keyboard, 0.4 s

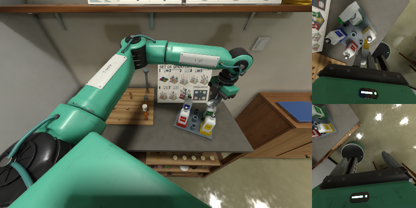R 512 196 88, 0 100 0, 87 0 -49, 110. L 283 367 364, -1 100 0, 30 0 -95, 16. Base. Head 29 46. Camera 1488, 0 72 70, 100 0 0

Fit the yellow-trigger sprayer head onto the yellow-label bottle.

L> d31 f15 s9 e8 x15
